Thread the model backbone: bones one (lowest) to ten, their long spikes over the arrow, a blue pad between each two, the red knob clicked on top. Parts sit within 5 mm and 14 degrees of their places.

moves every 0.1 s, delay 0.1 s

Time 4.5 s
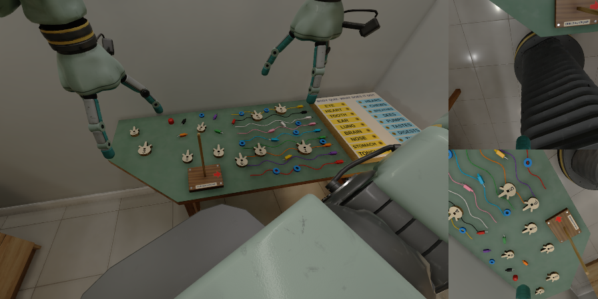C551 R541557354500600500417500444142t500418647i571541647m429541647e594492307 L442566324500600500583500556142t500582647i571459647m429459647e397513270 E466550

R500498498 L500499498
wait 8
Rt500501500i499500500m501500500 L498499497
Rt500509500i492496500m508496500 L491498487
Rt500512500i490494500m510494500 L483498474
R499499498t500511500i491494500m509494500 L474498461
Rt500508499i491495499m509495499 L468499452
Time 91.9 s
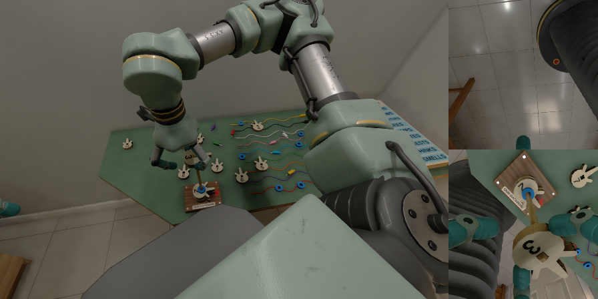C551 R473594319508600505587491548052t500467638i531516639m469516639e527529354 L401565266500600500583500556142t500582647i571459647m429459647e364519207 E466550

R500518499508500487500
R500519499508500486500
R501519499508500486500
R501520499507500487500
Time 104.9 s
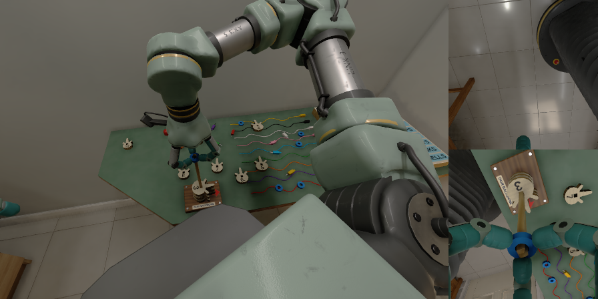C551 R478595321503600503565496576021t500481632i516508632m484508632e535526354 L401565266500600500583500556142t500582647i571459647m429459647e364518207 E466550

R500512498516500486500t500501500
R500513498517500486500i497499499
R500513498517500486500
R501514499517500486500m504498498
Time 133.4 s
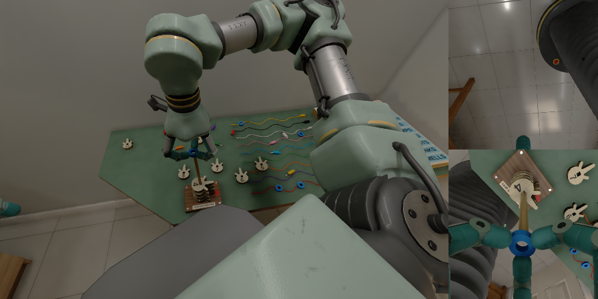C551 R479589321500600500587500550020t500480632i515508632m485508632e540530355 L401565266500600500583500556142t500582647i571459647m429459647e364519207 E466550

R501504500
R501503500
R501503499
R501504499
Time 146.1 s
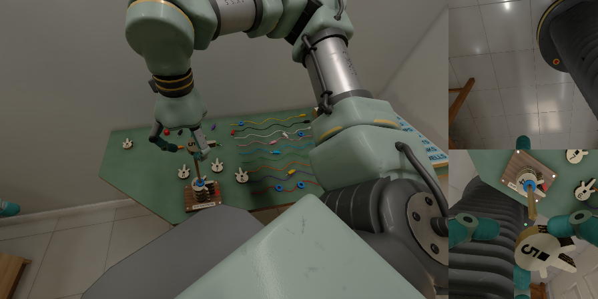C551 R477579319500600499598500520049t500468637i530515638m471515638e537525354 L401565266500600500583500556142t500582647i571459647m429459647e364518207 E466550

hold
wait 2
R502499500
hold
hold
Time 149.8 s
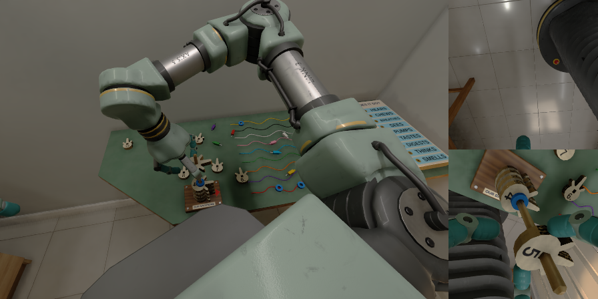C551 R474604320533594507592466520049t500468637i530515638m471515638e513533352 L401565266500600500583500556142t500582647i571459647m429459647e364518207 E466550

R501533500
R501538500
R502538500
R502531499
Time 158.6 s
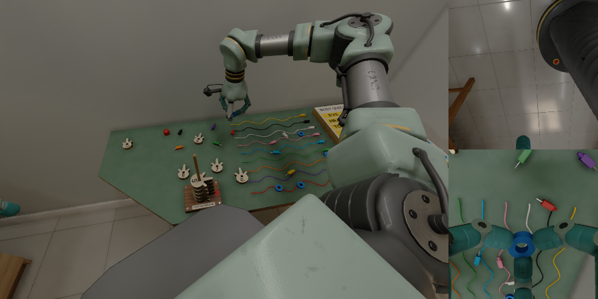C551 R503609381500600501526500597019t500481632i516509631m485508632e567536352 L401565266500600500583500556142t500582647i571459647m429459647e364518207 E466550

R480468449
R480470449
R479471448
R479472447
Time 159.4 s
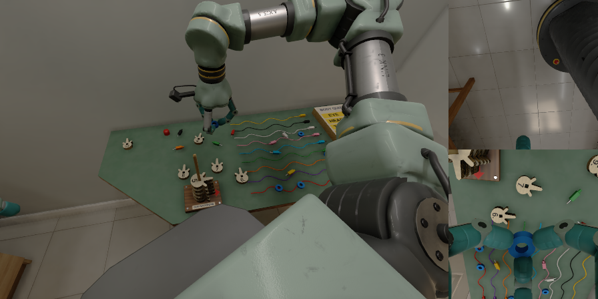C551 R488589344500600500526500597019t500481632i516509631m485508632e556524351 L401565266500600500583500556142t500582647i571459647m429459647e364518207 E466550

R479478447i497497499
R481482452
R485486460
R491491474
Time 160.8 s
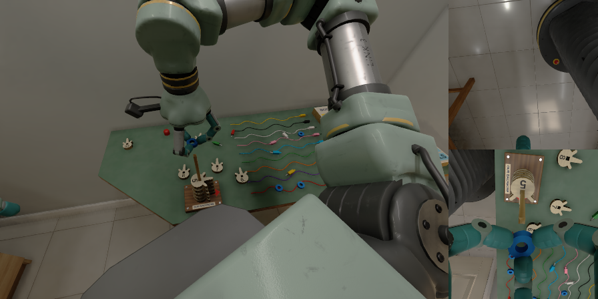C551 R479580322500600500526500597019t500481632i516508632m485508632e542518351 L401565266500600500583500556142t500582647i571459647m429459647e364518207 E466550

R502521499i496499498
R501518499
R501513499
R501509499
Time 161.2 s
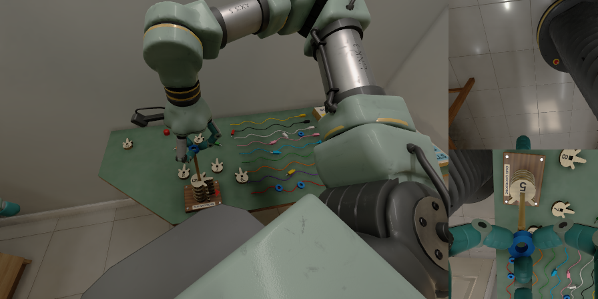C551 R479587322500600500527500596019t500481632i516509632m485508632e541522353 L401565266500600500583500556142t500582647i571459647m429459647e364518207 E466550

R501506499
R501504499
R501504500
R501503500
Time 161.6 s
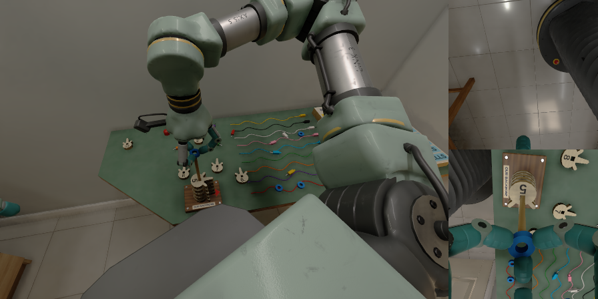C551 R479590322500600500527500596019t500481632i516509632m485508632e541523353 L401565266500600500583500556142t500582647i571459647m429459647e364518207 E466550

R501503499
R501504499
R501506499
R501507500
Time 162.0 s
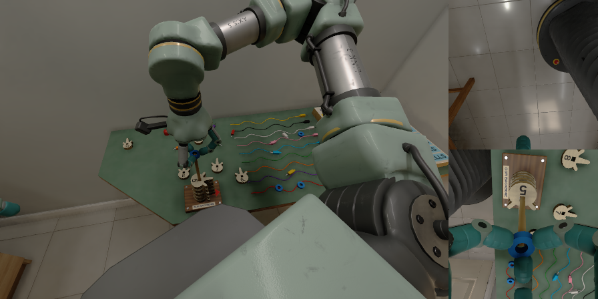C551 R479592322500600500527500596019t500481632i515509632m486508632e541525354 L401565266500600500583500556142t500582647i571459647m429459647e364518207 E466550

R501507500498500498500
R501509500495500495500
R500511500491500492500
R500513500488500489500
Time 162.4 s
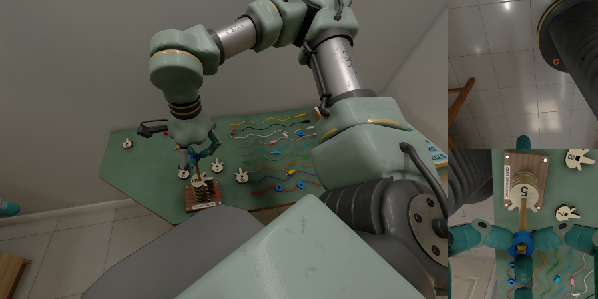C551 R479595322504600496527503596018t500481632i515509631m486509632e539527354 L401565266500600500583500556142t500582647i571459647m429459647e364518207 E466550

R500514500487500487500
R500514500486500486500
R501514500486500486500t500503498i498497498m502498499
R501514500486500486500
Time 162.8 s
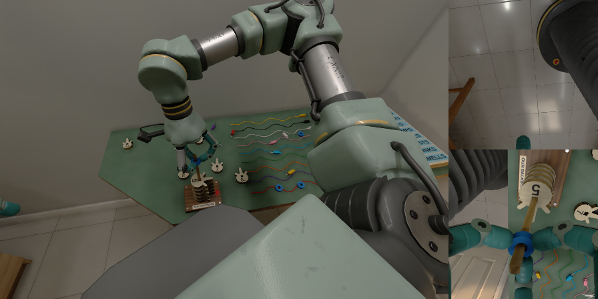C551 R479600321520596480528514595018t500481632i514509631m486508632e532532355 L401565266500600500583500556142t500582647i571459647m429459647e364518207 E466550

R501514499486500486500
R501516499487500487500i499498500
R501525499491500491500
R501532499
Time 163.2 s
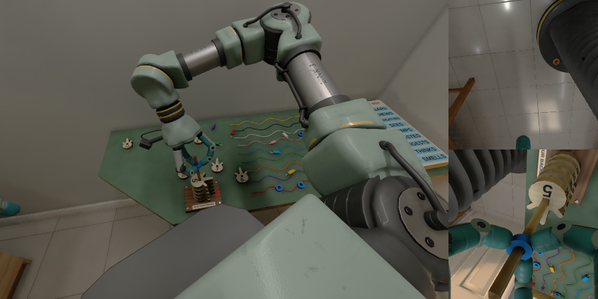C551 R479605321535586464532525591018t500481632i514508630m486508632e525537356 L401565266500600500583500556142t500582647i571459647m429459647e364518207 E466550

R502531499
R502522500500500500500t500502499i498500500m501498500
R501511499t500499501i501502501m498501501
R501504499t500496502i503502501m496503501
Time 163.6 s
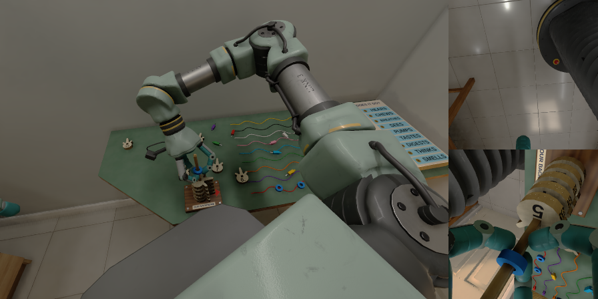C551 R480615321537585462532527591014t500483630i513507630m487507631e524543356 L401565265500600500583500556142t500582647i571459647m429459647e364518207 E466550

R501500499t500495502i504502501m495504501
Rt500491501i508505501m492505501
Rt500493500i507505501
Ri506504501m495503500
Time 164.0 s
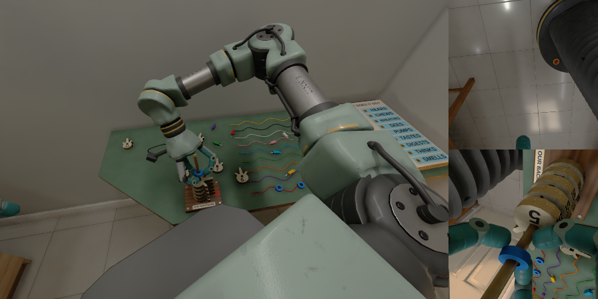C551 R480616321537585462532527591029t500476633i518510632m481511632e524544356 L401565265500600500583500556142t500582647i571459647m429459647e364518207 E466550

Rt500499500
hold
hold
hold
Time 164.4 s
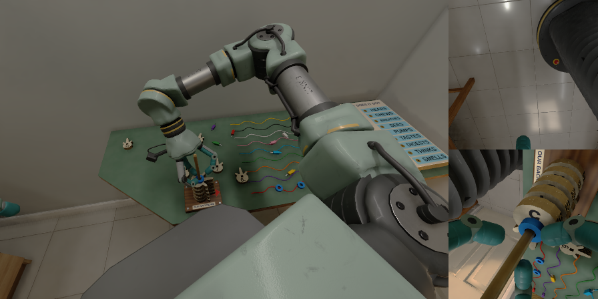C551 R480616321537585462532527591036t500474632i523513632m477513632e524544356 L401565265500600500583500556142t500582647i571459647m429459647e364518207 E466550

hold
R495489509
R490478520
R490471535501498502500
R496472546502497504500
R508482554504494508500
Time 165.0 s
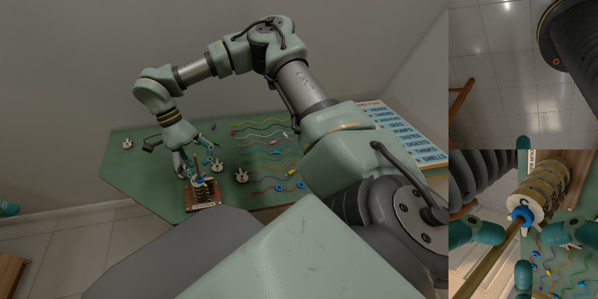C551 R477609329537585463531527591036t500474632i523513632m477513632e523537355 L401565265500600500583500556142t500582647i571459647m429459647e364518207 E466550

R520493556506492512500t500496500i503502500m497502500
R533509550507489514500t500492504i511506508m489506508
R541520541507489514500t500489508i511506509m489506509
R547530524508488513500t500491508
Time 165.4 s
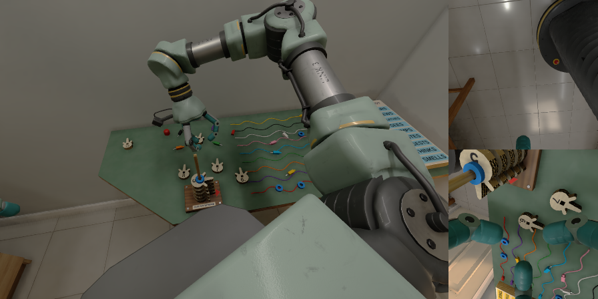C551 R484608349527592472517524596049t500468635i529517637m471517637e538535356 L401565265500600500583500556142t500582647i571459647m429459647e364518207 E466550

R549536508509489512500t500493506
R548539490509488512500t500495504
R545540478509488512500t500499500
R541538467509488512500t500499500
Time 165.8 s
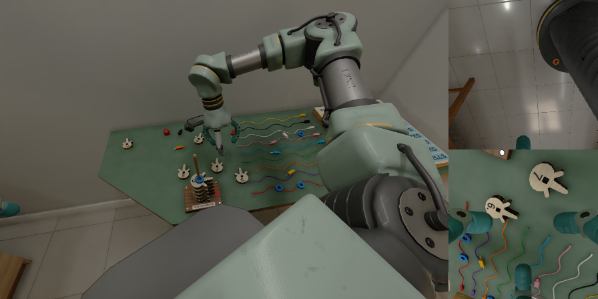C551 R500621351516598485500515599063t500459643i534520641m466520641e560542354 L401565265500600500583500556142t500582647i571459647m429459647e364518207 E466550

R536535460509489511500t500502498
R529529459508490510500t500501499
R522523464507492508500
R512513477504495505500
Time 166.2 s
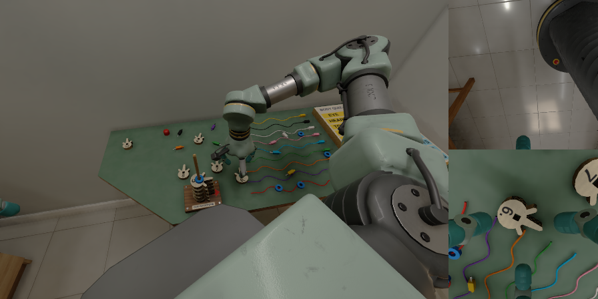C551 R512634338503600497485503599062t500461641i534520641m466520641e576550350 L401565266500600500583500556142t500582647i571459647m429459647e364519207 E466550

R505505489
R501500497
R500499499500500500500
hold
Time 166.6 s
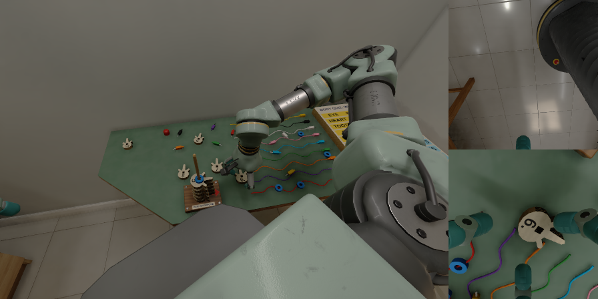C551 R514637334500600500482500598062t500461641i534520641m466520641e577551349 L401565266500600500583500556142t500582647i571459647m429459647e364518207 E466550

R501500499
R500510498
R500520498500501500500
R500524498
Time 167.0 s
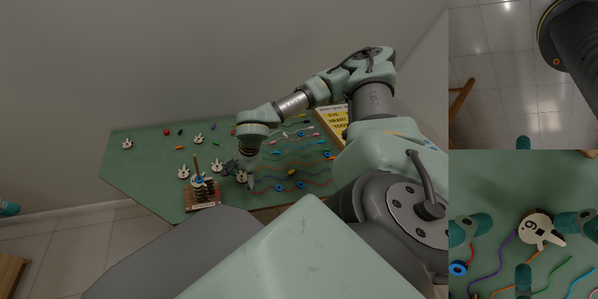C551 R514640334500600500482500598062t500461641i534520641m466520641e576553350 L401565266500600500583500556142t500582647i571459647m429459647e364518207 E466550

R500522499e492511503
R501515499e494507502
R500510499t500502498i496498495m504498495e496504502
R500506499t500508494i490495491m510495491e498504501
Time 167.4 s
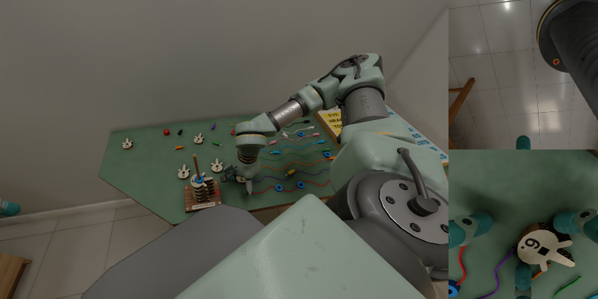C551 R514647334500600500483500599060t500461641i533519640m467519640e575557350 L401565266500600500583500556142t500582647i571459647m429459647e364519207 E466550

R500504499t500509495i498499500m502499500e497503501
R500503499t500504499i497498501m503498501e499502501
R501502499e498501501
hold
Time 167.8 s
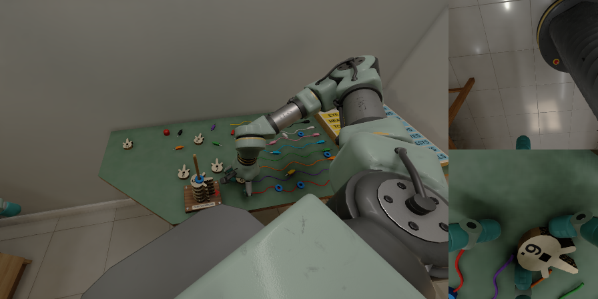C551 R514649334500600500483500598049t500468637i529516638m471516638e574557351 L401565266500600500583500556142t500582647i571459647m429459647e364519207 E466550

Ri497499499m503499499
Rt500501499i497499498m503499498
Rt500501498i496499498m504499498
Ri497499498m503499498
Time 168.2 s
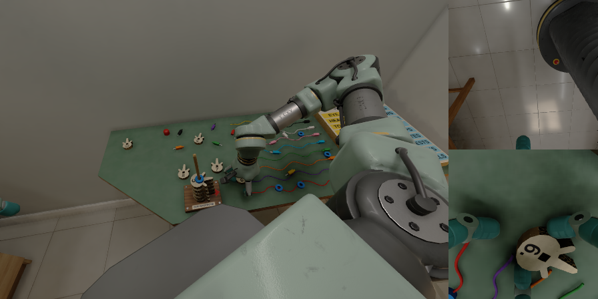C551 R514649334500600500483500598048t500469636i528516637m472516637e574557351 L401565266500600500583500556142t500582647i571459647m429459647e364518207 E466550

Rm503499498
hold
R500499499
hold
hold
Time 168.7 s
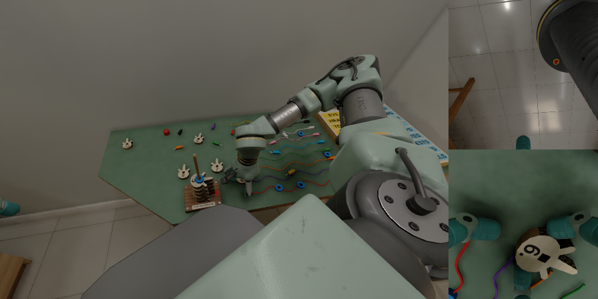C551 R514649334500600500483500598048t500469636i528515637m472515636e574557351 L401565266500600500583500556142t500582647i571459647m429459647e364518207 E466550

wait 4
R498489510
R495478522
R492463534501501500500
R491455536500503500500
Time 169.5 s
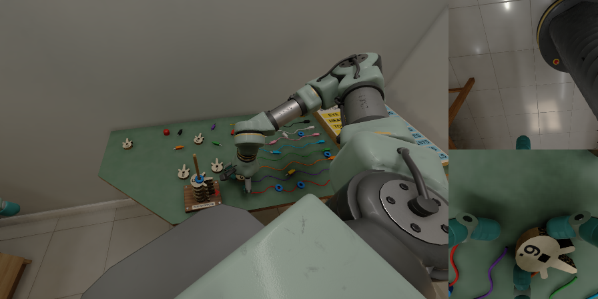C551 R513644339500600500483500599048t500469636i528515637m472515636e575553350 L401565266500600500583500556142t500582647i571459647m429459647e364518207 E466550

R491453531500509500500
R491455524500516500500
R491457516501520500500
R491457510501522500500
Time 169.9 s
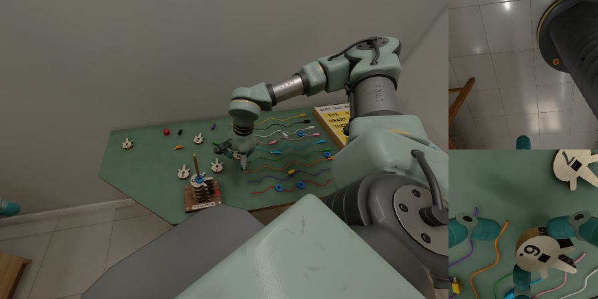C551 R510628350500600500496500600048t500469636i528515637m472515636e576545349 L401565266500600500583500556142t500582647i571459647m429459647e364518207 E466550

R491457504500523500500
R491457500500523500500
R490458495500523500500
R490459491500522500500
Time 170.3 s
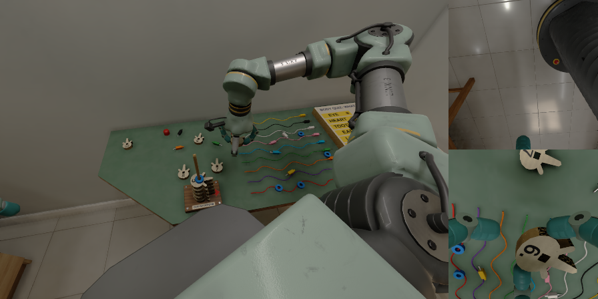C551 R506613352500600500524500597048t500469636i528515637m472515636e575539349 L401565266500600500583500556142t500582647i571459647m429459647e364518207 E466550

R489460486500522500500e489480501
R489461483500523500500e487480501
R488463479500523499500e485480502
R487465477500523499500e483481502
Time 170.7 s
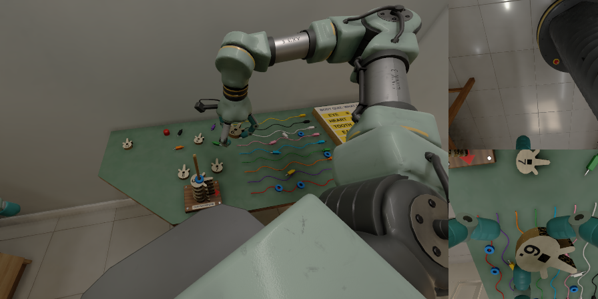C551 R502599347500600501551499586048t500469636i528515637m472515636e572532349 L401565266500600500583500556142t500582647i571459647m429459647e364519207 E466550

R485467475500522500500
R484469473500522500500
R482472471500523500500
R481475470500523500500
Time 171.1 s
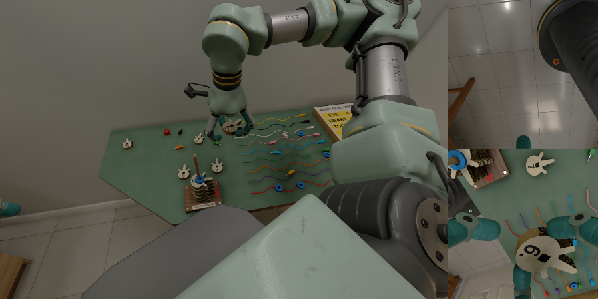C551 R497587339501600501573499568048t500469636i528515637m472515636e564526350 L401565266500600500583500556142t500582647i571459647m429459647e364519207 E466550

R478479469500523500500
R475483469500523500500
R472488470500523500500
R470492472500522500500
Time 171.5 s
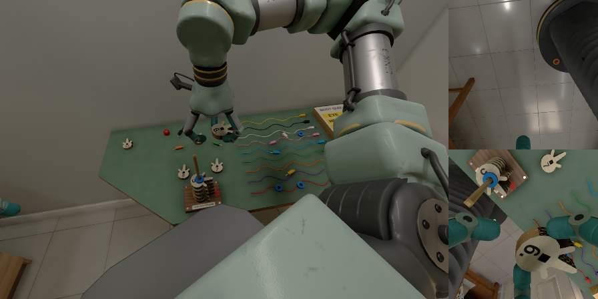C551 R488580328501600501589499545048t500469636i528515637m472515636e551521351 L401565266500600500583500556142t500582647i571459647m429459647e364519207 E466550

R471497478500520500500
R475500483500516501500
R485502490500510501500
hold
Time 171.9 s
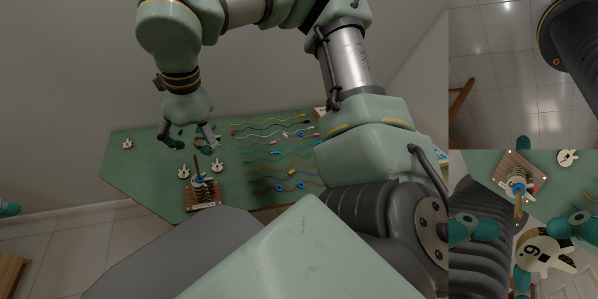C551 R478580320501600501597498522048t500469636i528515637m472515636e539520352 L401565266500600500583500556142t500582647i571459647m429459647e364519207 E466550

R500499499
hold
R501499500500500500500
hold
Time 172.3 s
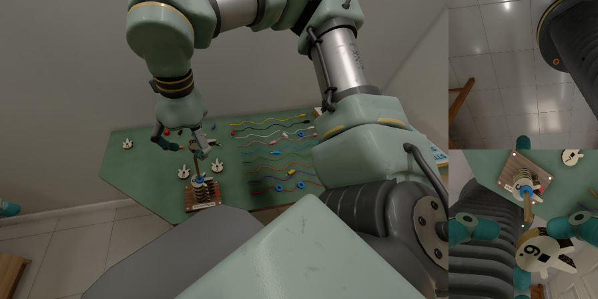C551 R477580320501600501598499521048t500469636i528515637m472515636e538520352 L401565266500600500583500556142t500582647i571459647m429459647e364519207 E466550

hold
hold
hold
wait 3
R493503500500500499500
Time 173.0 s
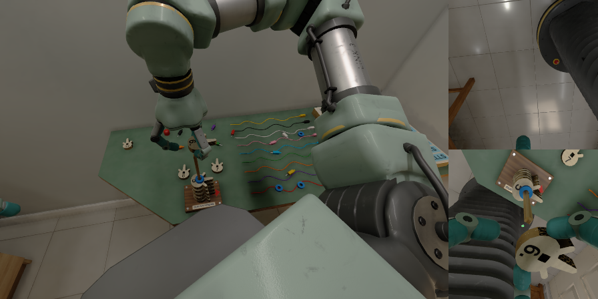C551 R477580320501600501598499520048t500469636i528515637m472515636e538520352 L401565266500600500583500556142t500582647i571459647m429459647e364519207 E466550

R486507500500501498500
R487510500
R493510499
R499511499
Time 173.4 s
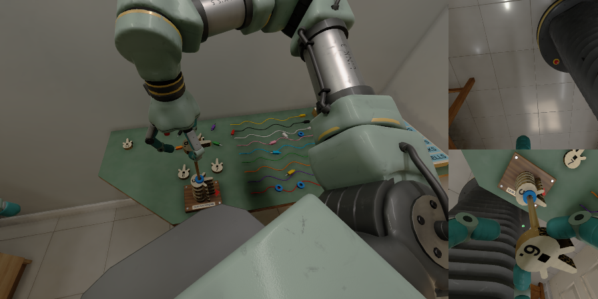C551 R473583320503600501598497520048t500469636i528515637m472515636e533522352 L401565266500600500583500556142t500582647i571459647m429459647e364519207 E466550

R502512499500500500500
R502511500
R502509500
R501507500
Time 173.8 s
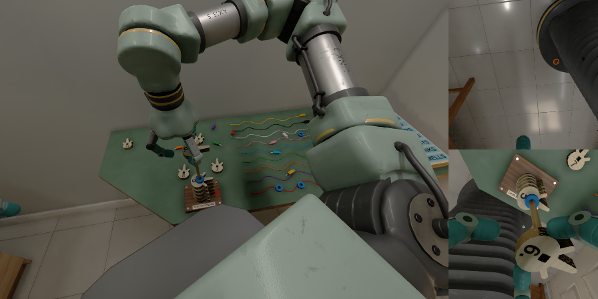C551 R473587320503600501598496519048t500469636i528515637m472515636e532524353 L401565266500600500583500556142t500582647i571459647m429459647e364519207 E466550

R501506499
R501505499
R501504499
R501505499
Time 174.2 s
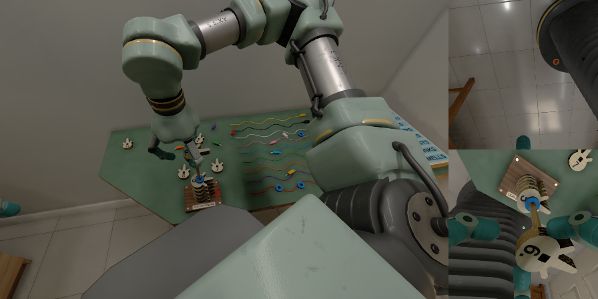C551 R473590320503600501598497520048t500469636i528515637m472515636e532526354 L401565266500600500583500556142t500582647i571459647m429459647e364519207 E466550

R501507499500500499500
R501511499501500497500
R501514500502500494500
R500516499502500490500
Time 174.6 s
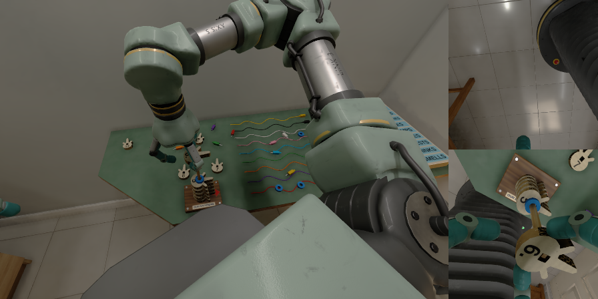C551 R473593320506600502598494519048t500469636i528515637m472515636e529527354 L401565266500600500583500556142t500582647i571459647m429459647e364519207 E466550

R500517499502500487500
R500518499503500486500
R501518499503500485500
R501519499504499485500
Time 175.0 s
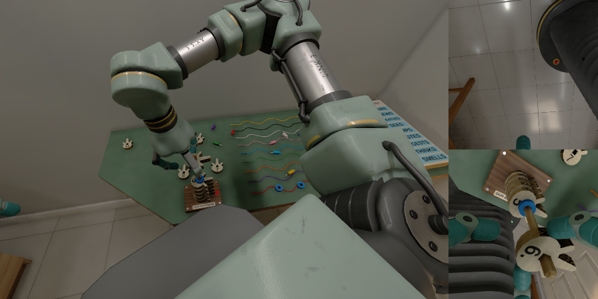C551 R473600320521598505596478519048t500469636i528515637m472515636e519528352 L401565266500600500583500556142t500582647i571459647m429459647e364519207 E466550

R500520499503499486500
R501530499502500490500
R501538499
R502536500
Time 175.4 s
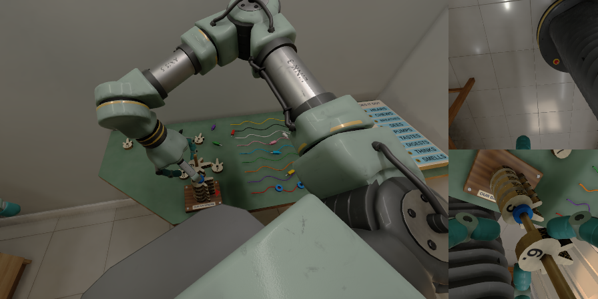C551 R474609320537593507591462518048t500469636i529515637m472515636e509533351 L401565266500600500583500556142t500582647i571459647m429459647e365519207 E466550

R501525500t500501499
R501512500t500498501i499500500m501501501
R501504499t500495504i502503503m497503503
Rt500493505i505504504m495504504
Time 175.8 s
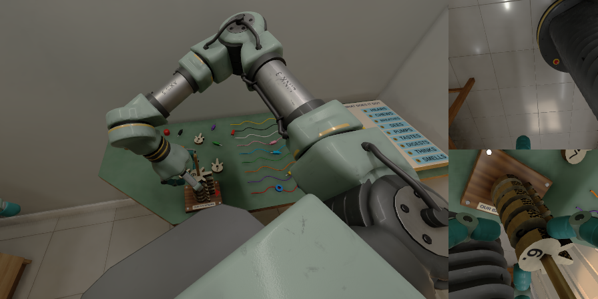C551 R474618320537593507591462518049t500468636i529515637m471516637e507538351 L401565265500600500583500556142t500582647i571459647m429459647e364519207 E466550

Ri505504504m495504504
Rt500497502m497502502
Rt500498501
Rt500500499
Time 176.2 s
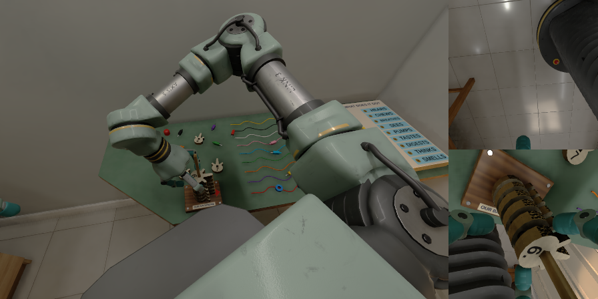C551 R474618320537593508591462518061t500462641i534519641m466519641e508538351 L401565266500600500583500556142t500582647i571459647m429459647e364519207 E466550

Rt500501499
Rt500499500
Rt500499501
hold
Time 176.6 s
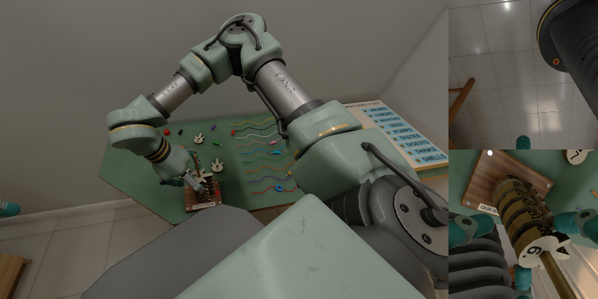C551 R474618320537593507591462518062t500461641i534520641m466519641e508538351 L401565266500600500583500556142t500582647i571459647m429459647e364519207 E466550

hold
R498484499
R496467499500500501500
R494449500500501504500
R497440503500501506500
R502435507499502507500
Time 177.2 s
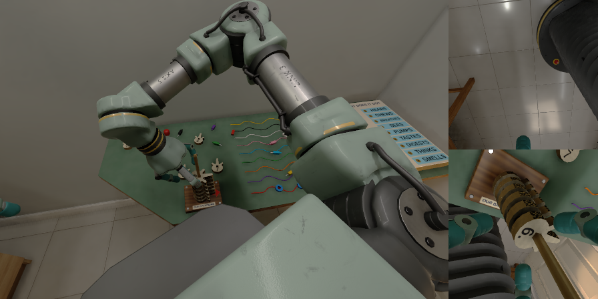C551 R472606320534594507592465518062t500461641i534520641m466519641e511528350 L401565265500600500583500556142t500582647i571459647m429459647e365519207 E466550

R510436513499502507500t500502498i497498495m504498495
R523444520499502506500t500509493i490494491m510494492
R536455527499502506500t500511492i492496494m507496495
R548472531499502507500t500504499i498499501m501499501
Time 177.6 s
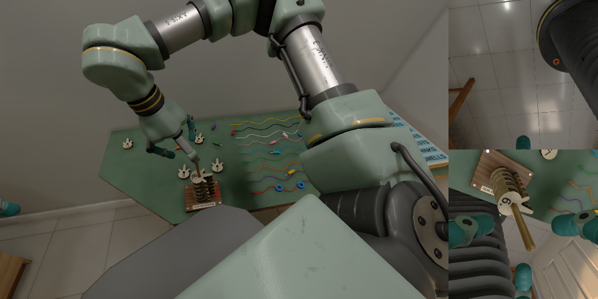C551 R476584326526596506595473516048t500467637i528516635m473516635e528515349 L401565266500600500583500556142t500582647i571459647m429459647e365519207 E466550

R555488533499502507500t500495502i500500498m500500498
R559503532499502506500t500502498i499499497m501500497
R559512530499502506500t500500496i499499497m501500497
R558519526499502506500t500504496i497498499m503498499
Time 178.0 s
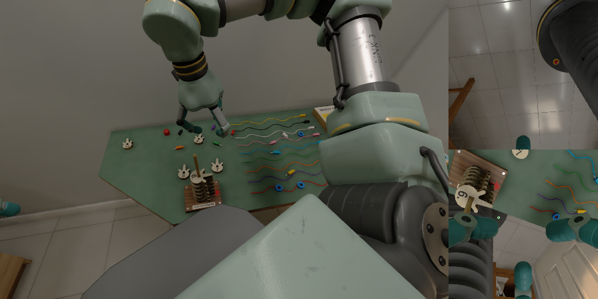C551 R495581337518598504597482514044t500469635i526515633m474515633e556518349 L401565266500600500583500556142t500582647i571459647m429459647e364519207 E466550

R557524523500502507500t500502499
R557528520500502506500i498499500
R557531517499502506500t500502500
R555534514499502506500t500502500
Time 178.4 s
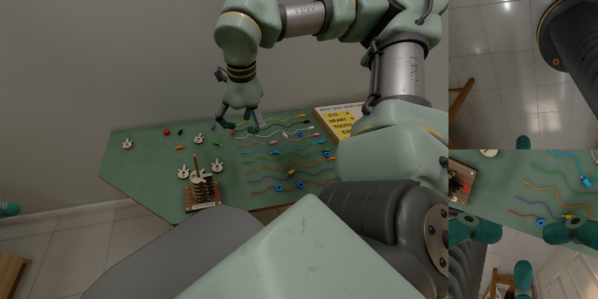C551 R515590346509600502599491512039t500471633i524514633m477513633e583530343 L401565266500600500583500556142t500582647i571459647m429459647e364519207 E466550

R554537511499502506500
R553539507500502506500
R553540504500502505500
R551541499
